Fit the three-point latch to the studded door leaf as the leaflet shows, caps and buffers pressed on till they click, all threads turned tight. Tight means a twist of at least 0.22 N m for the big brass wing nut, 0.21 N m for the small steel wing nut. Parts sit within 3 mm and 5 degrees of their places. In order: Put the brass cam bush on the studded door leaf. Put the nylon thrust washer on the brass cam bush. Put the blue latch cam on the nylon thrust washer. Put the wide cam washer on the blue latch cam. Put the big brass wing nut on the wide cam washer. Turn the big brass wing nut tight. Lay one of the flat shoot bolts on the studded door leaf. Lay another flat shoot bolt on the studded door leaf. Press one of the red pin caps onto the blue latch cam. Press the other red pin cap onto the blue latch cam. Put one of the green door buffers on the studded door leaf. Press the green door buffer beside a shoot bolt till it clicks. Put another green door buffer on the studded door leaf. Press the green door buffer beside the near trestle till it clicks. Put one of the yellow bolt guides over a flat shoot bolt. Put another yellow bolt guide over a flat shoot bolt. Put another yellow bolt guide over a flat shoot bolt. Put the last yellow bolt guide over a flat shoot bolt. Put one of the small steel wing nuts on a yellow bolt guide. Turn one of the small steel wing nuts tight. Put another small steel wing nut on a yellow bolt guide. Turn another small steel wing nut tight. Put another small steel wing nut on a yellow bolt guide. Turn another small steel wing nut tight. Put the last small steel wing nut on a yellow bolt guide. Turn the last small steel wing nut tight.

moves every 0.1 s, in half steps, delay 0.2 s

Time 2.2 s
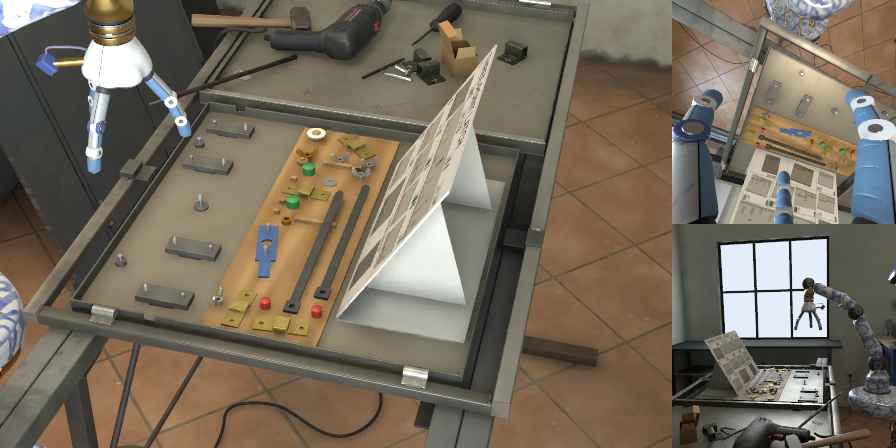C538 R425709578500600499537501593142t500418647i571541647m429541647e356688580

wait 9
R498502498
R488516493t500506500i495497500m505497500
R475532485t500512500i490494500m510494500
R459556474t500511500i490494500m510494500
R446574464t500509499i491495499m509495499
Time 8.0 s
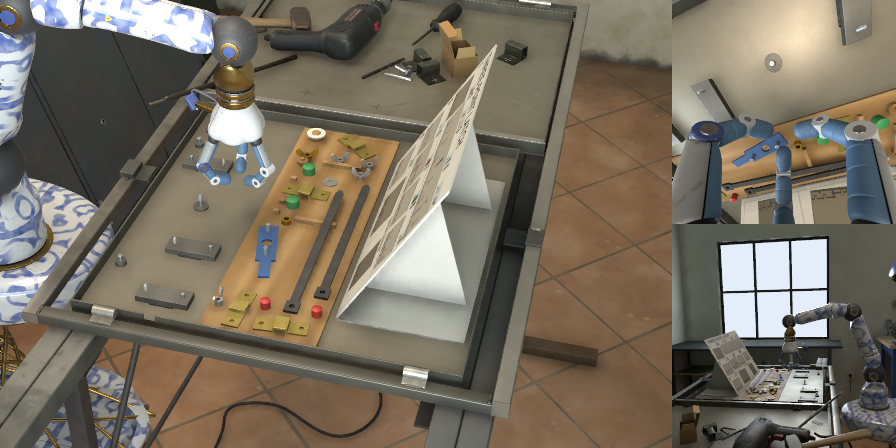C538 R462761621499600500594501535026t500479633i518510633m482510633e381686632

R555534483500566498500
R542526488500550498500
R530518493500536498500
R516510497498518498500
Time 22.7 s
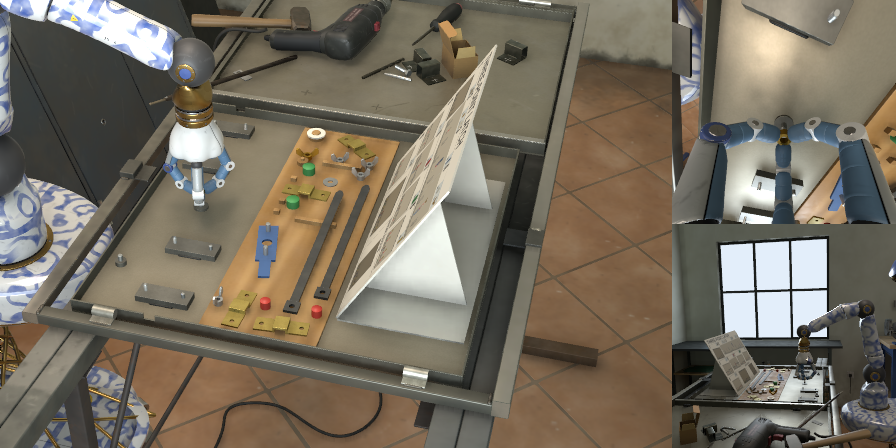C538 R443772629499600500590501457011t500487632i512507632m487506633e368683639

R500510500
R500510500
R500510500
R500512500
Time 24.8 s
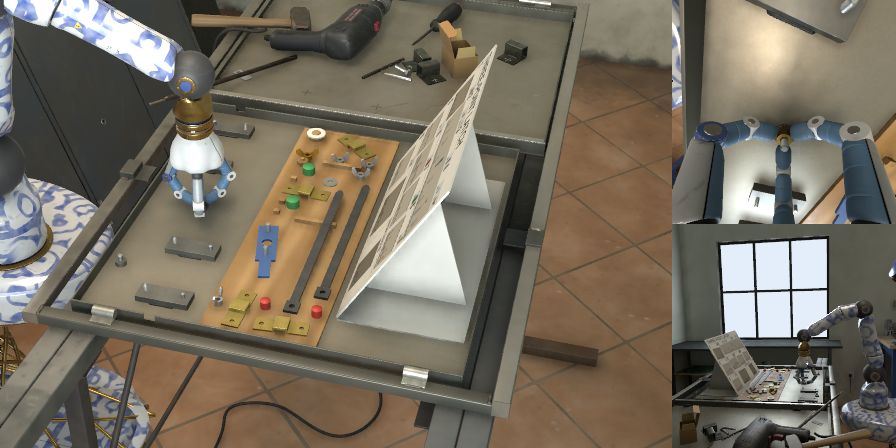C538 R443778629499600500590501457022t500481632i517509632m483509632e370683638

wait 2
R500494500t500495500i504502500m496502500
R500486500t500491500i507504500m493504500
R500476500
R500468498500502500500
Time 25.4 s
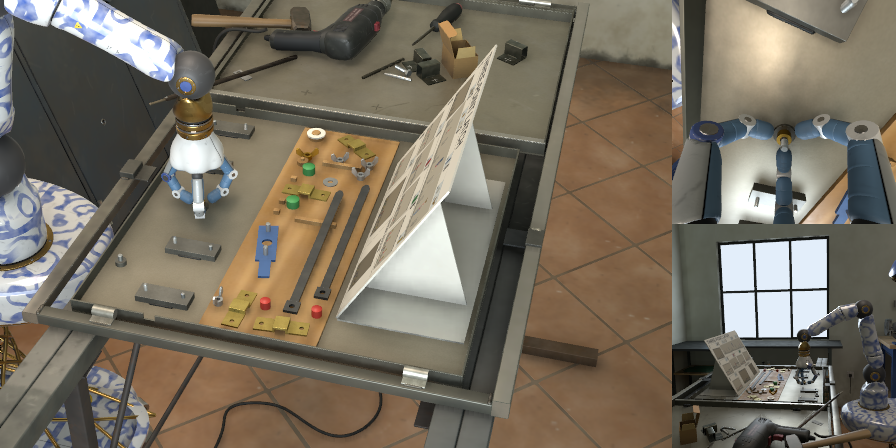C538 R443777629499600500590500457031t500476632i521512632m479512632e369683639

R502458498500504500500
R502456502500506500500
R513468515500506500500
R527484529500506502500
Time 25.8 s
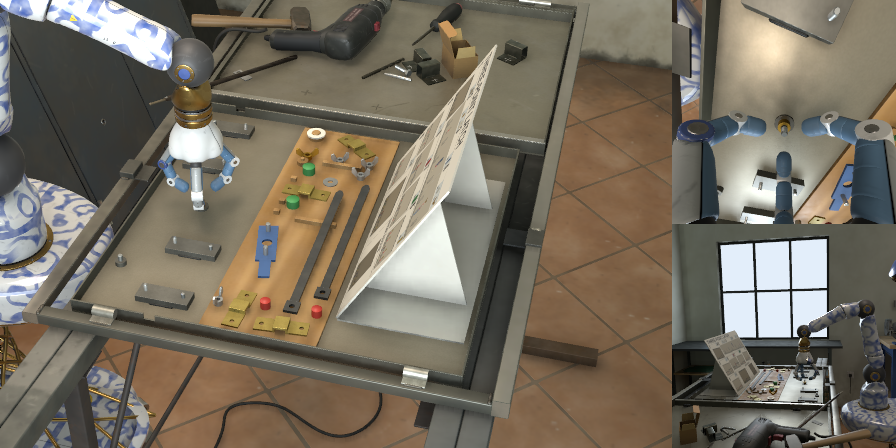C538 R443771628500600500590500456043t500470632i526515633m474515632e368682639

R546496548500506502500
R561500565500506500500
R576502581500506500500
R584502590500506500500
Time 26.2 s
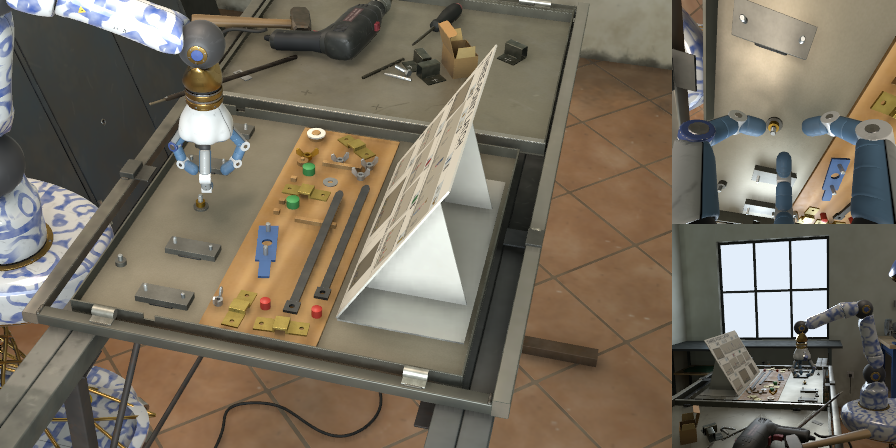C538 R448766634499600500587501451043t500470632i526515633m474515633e371683639

R590502594500508498500
R588502596502508498500
R588502596502506498500
R588504594502506498500
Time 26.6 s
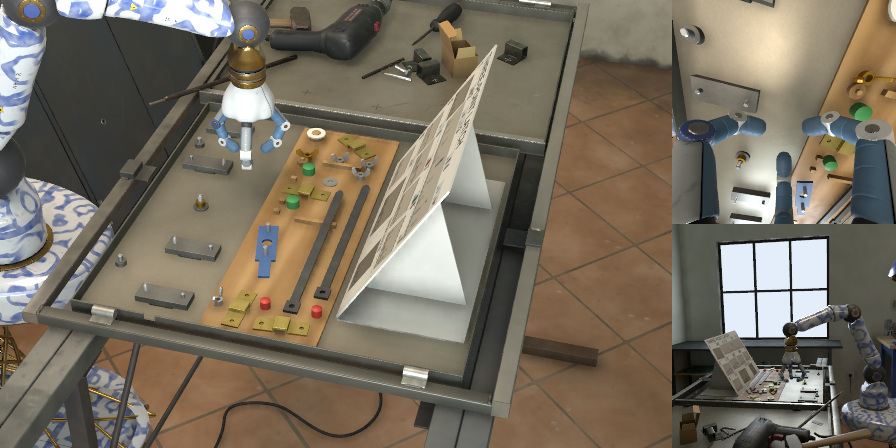C538 R465766652498600499585501447043t500470632i526515633m474515633e388688639

R582510586500506498500
R569518575500506498500
R553520558
R538518538
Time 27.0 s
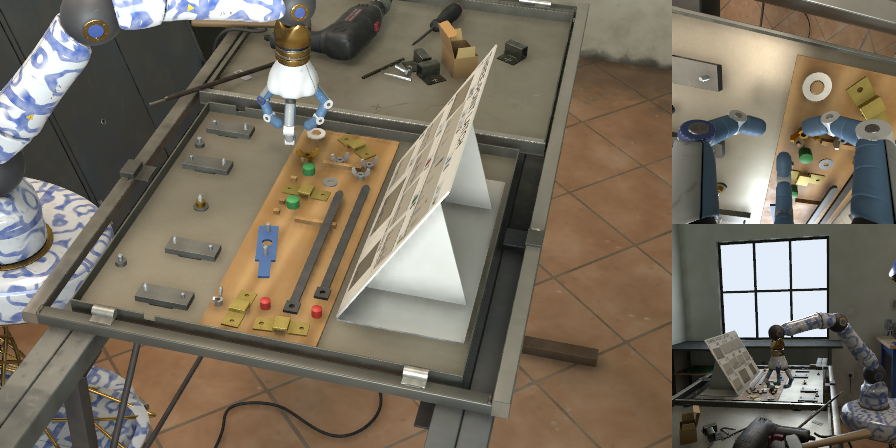C538 R483767671498600499582501443043t500470632i526515633m474515633e407700646

R521510519
hold
hold
hold
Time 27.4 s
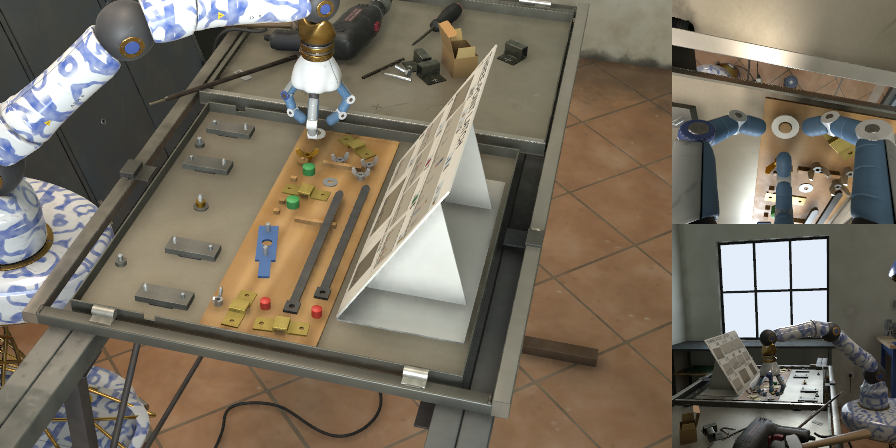C538 R492771680499600499581501442043t500470632i526515633m474515633e416709652

hold
R500504500500502498500
R500508500
R500514500
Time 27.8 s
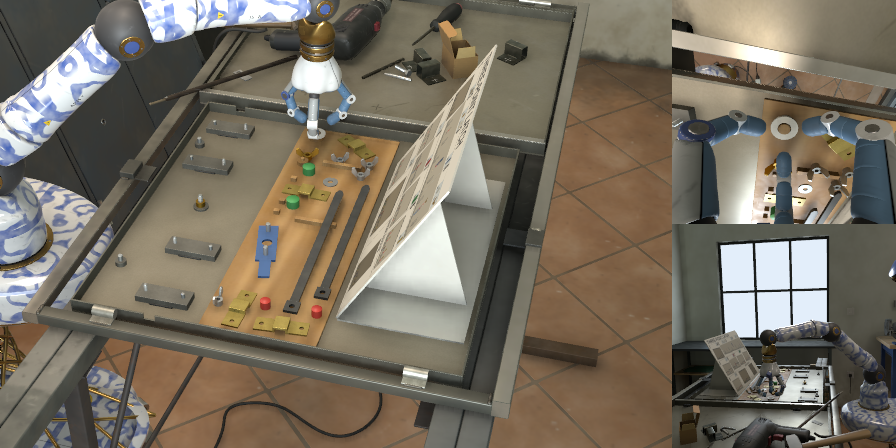C538 R491771680499600500581500442043t500470632i526515633m474515633e416708652

R500516500
R500514500
R500510500500500498500
R500506500
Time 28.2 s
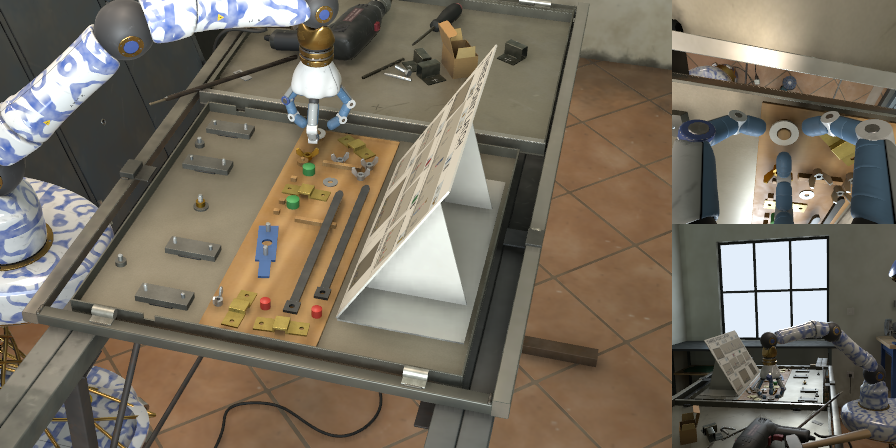C538 R492773680500600500581500441043t500470632i526515633m474515633e416708652

hold
hold
Rt500506500i496498500m504498500
hold
Rt500505500i496498500m504498500
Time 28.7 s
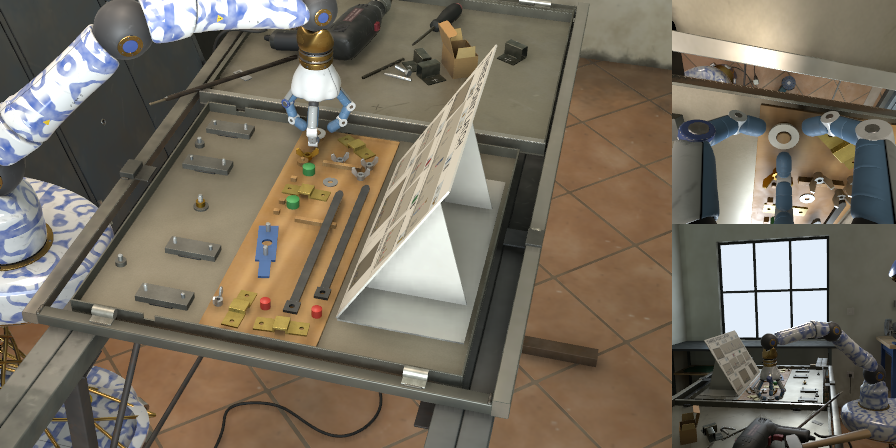C538 R492775680501600499581499441043t500470632i526515633m474515633e416708652

Rt500503500i496497500m504497500
Rt500503500i496497500m504497500
Ri496498500m504498500
Rt500503500i496498500m504498500
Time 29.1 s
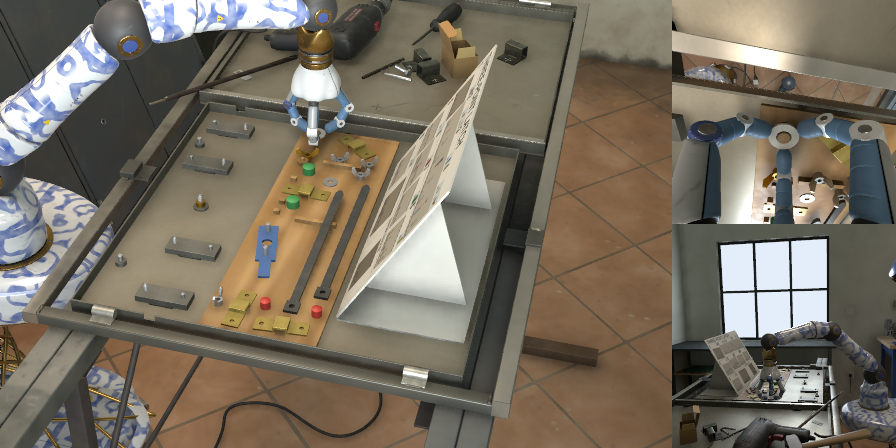C538 R492775680501600499581499441031t500477632i521512633m479512633e416708652

Rt500499499i499500499m501500499
Rt500501499i496498498m504498498
Rt500501498i496497497m504497497
hold
hold
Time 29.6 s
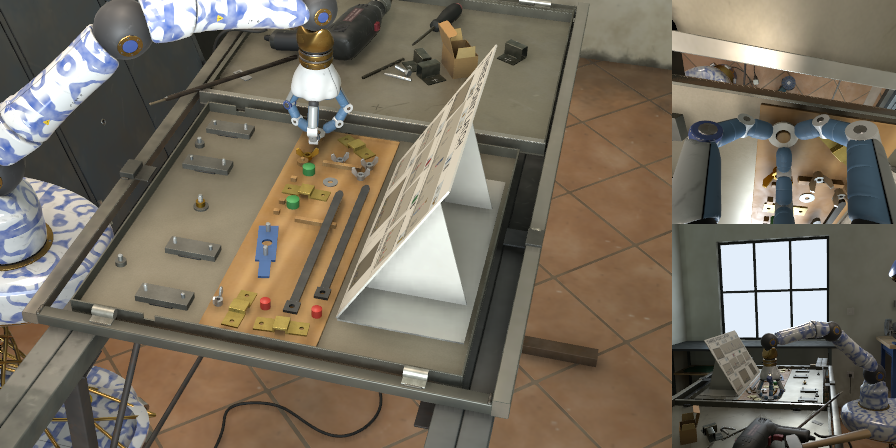C538 R492774680501600499581499441027t500478632i518511632m481511633e416708652

R500494500i496498498m504498498
R500486500
R500476500
R496470498
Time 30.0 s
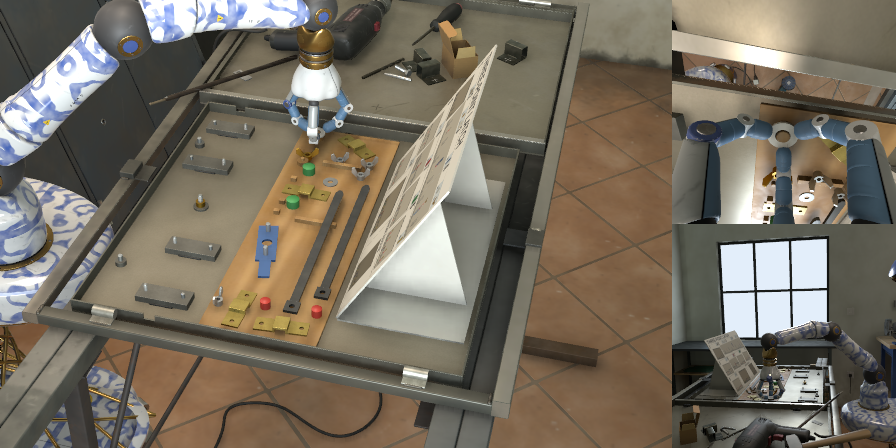C538 R492773680501600500581499441027t500478632i518510632m481510632e416708652

R487466487
R473468471
R456478452
R439492437
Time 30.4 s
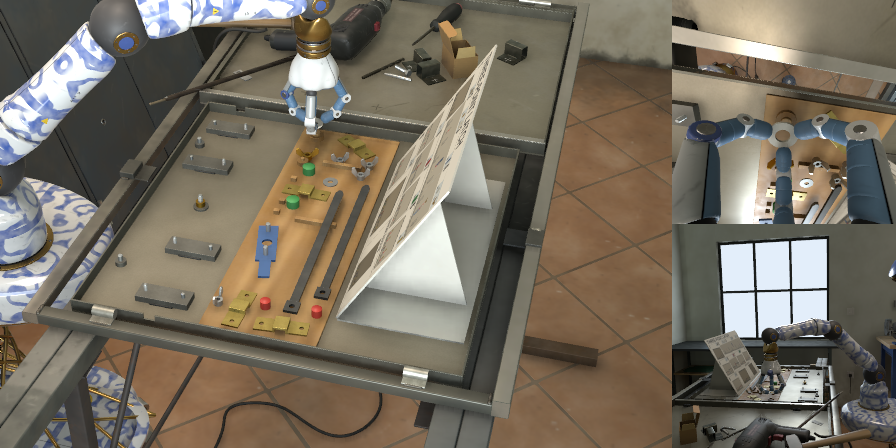C538 R490768678501600500581499441027t500477632i518510632m482510632e414706651

R424498419
R416498410
R412498406500500502500
R410498404
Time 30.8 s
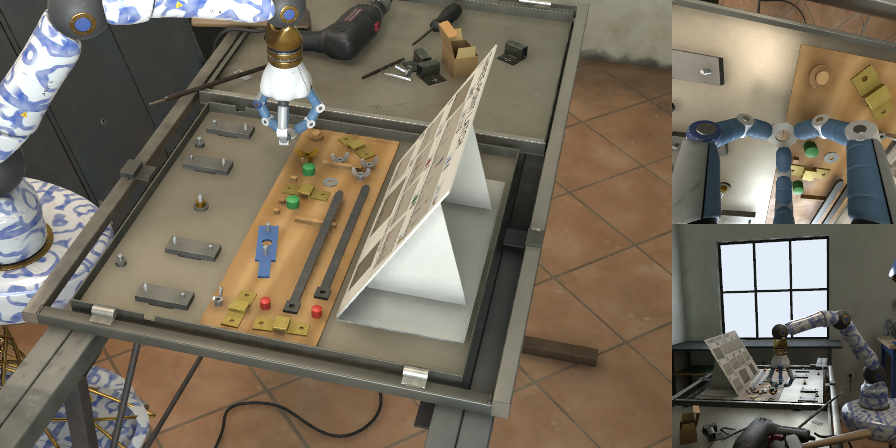C538 R474766662501600500581499441027t500477632i518510632m482510632e396692642

R410498404
R412498406
R420500414
R430502423
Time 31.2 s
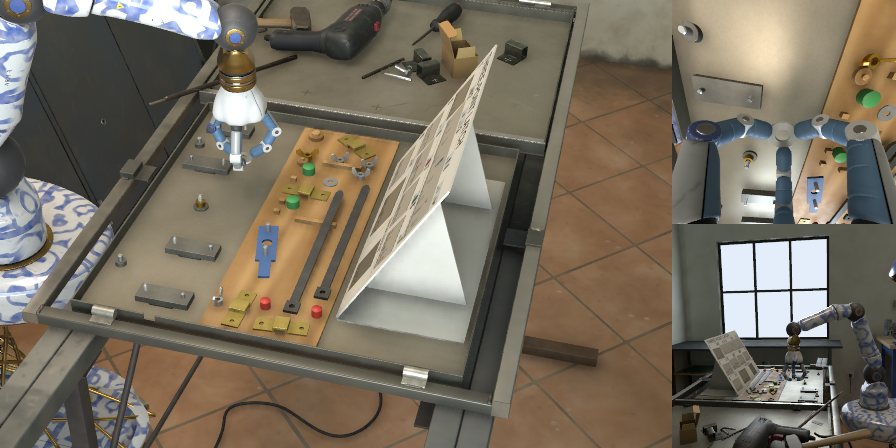C538 R458766644501600500581499441027t500477632i518510632m482510632e381686639

R447510442
R464518460
R481520479
R494516490
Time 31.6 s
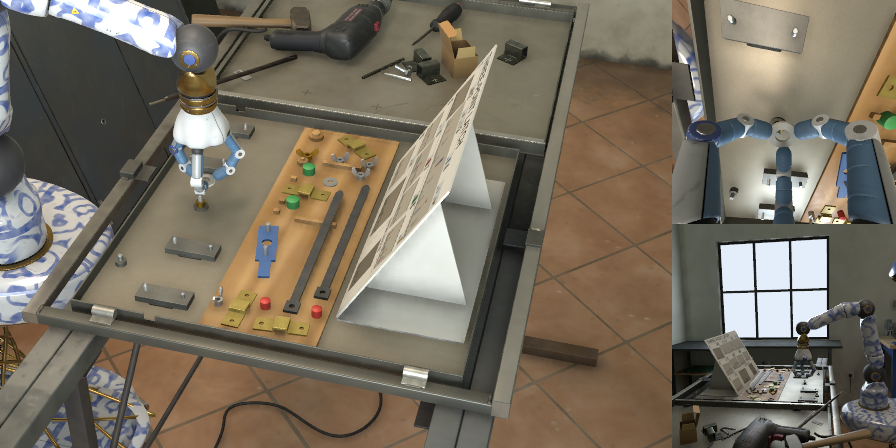C538 R445768631501600500581499441027t500477632i518510632m482510632e368682640

R500510498
hold
hold
hold
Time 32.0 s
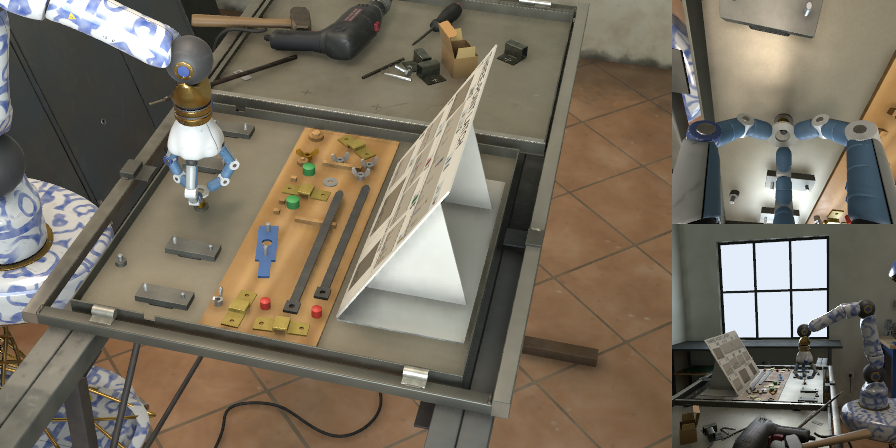C538 R443771629500600500581500441027t500477632i518510632m482510632e367682639

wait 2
R502502498
R502508498
R500514498
R500516500
R500512500
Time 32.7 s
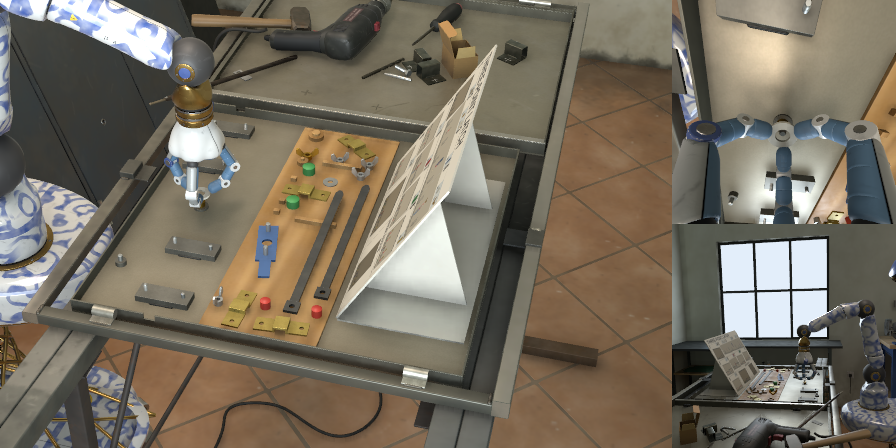C538 R443772628500600500581500441027t500477632i518510632m482510632e368683639

R500506500
hold
R500500500
hold
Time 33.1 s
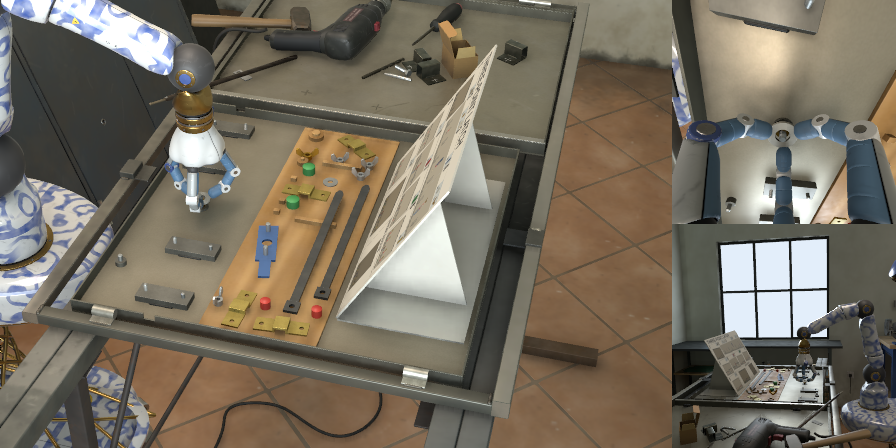C538 R443774628500600500581500441027t500477632i518510632m482510632e369683639

hold
R500500500
R500502500
R500504500
R500506500
R500506500
R500506500
R500506500
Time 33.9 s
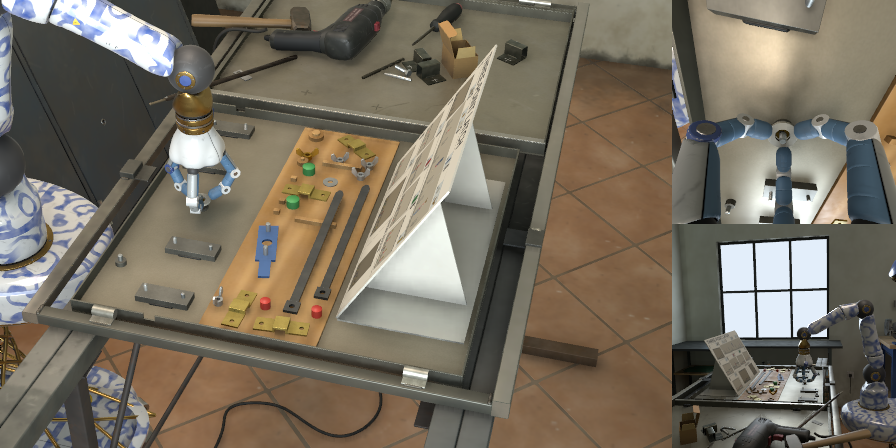C538 R443775628500600500581500441027t500477632i518510632m482510632e369683639

R500506500
R498508500m503497498
R498508500
hold
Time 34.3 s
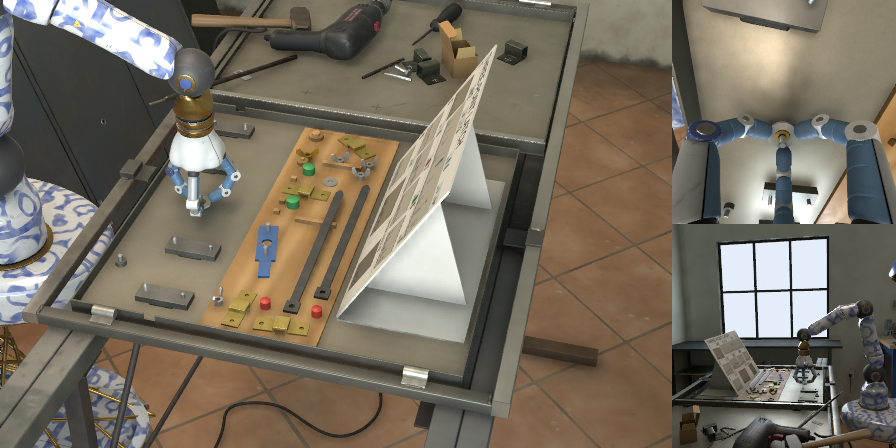C538 R443777628500600500581500441027t500477632i518510632m482510632e370683639

hold
Ri497499499m502498499
Rt500501500i499500500m501499500
Rt500499500i501500500m499500500
Rt500498500i501501500m499501500
Rt500497500i502501500m498501500
Rt500497500i503502500m497502500
Rt500495500i506503500m494503500
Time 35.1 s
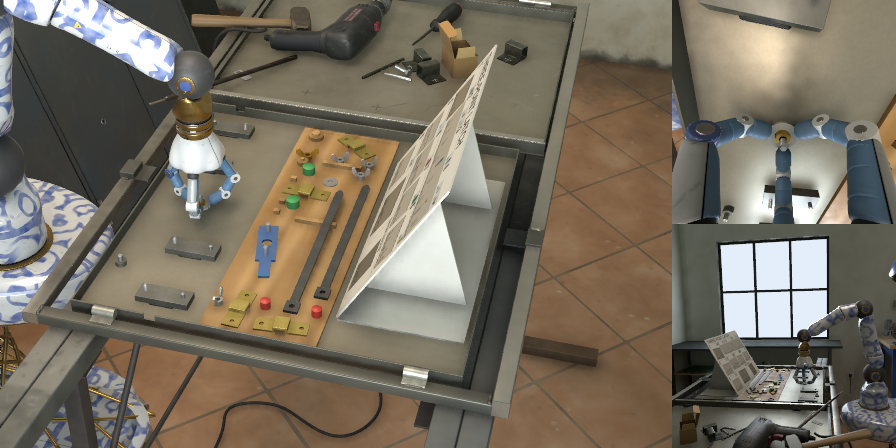C538 R443778628500600500581500441028t500476632i519510632m481510632e370683639

Rt500497500i505503500m495503500
hold
hold
Rt500500501
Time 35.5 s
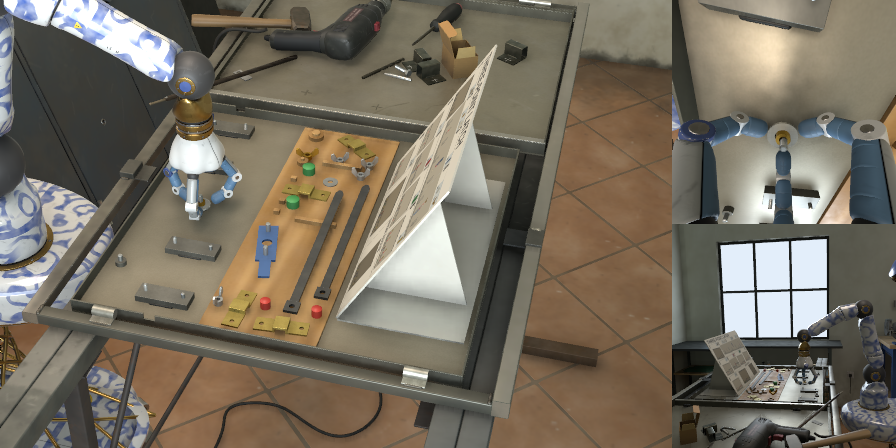C538 R443778628500600500581500441039t500471632i523513632m476513632e370683639

Rm500501500
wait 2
R500494500
R500486500500498500500
R500476500
R500468500500498500500
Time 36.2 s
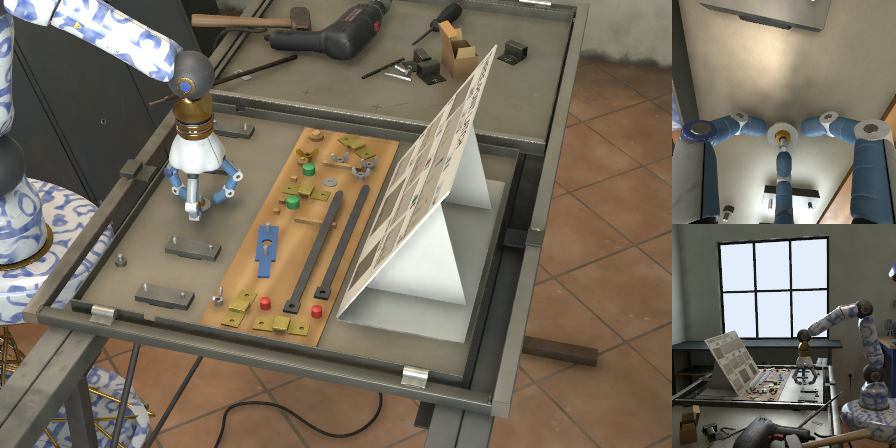C538 R443777628500600500581500441041t500471633i525514632m475515632e370683639

R502458498500498500500
R502456496500496500500
R511470485
R525488471500496500500
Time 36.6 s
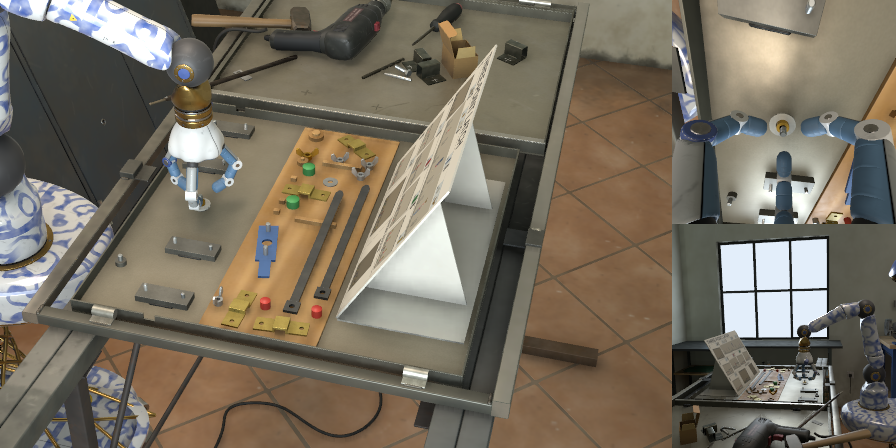C538 R443771628500600500582500443041t500471633i525514632m475515632e367682639

R544498448
R559500429500496502500
R572500413
R580502402500498500500
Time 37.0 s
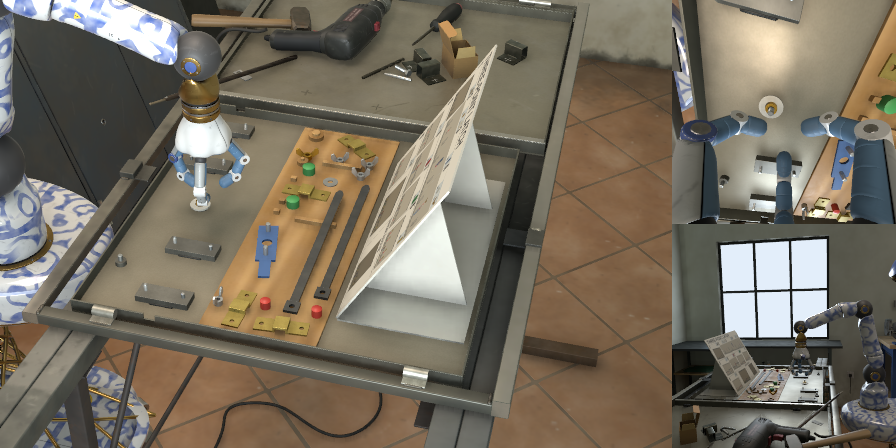C538 R448767623500600500583500445041t500471633i525514632m475515632e372683637

R574508407498498498500
R564516419498496498500
R551518440e550534458
R536516456
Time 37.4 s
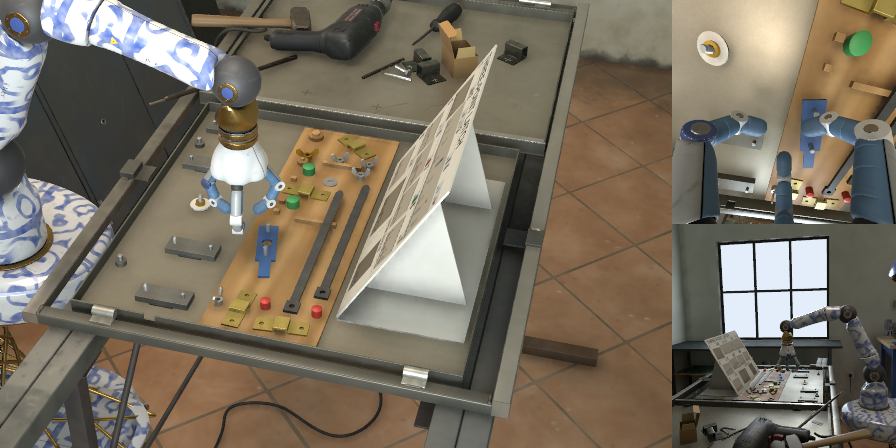C538 R464767604499600501584501446041t500471633i525514632m475515632e389690628

R517510477
R506504494
hold
hold
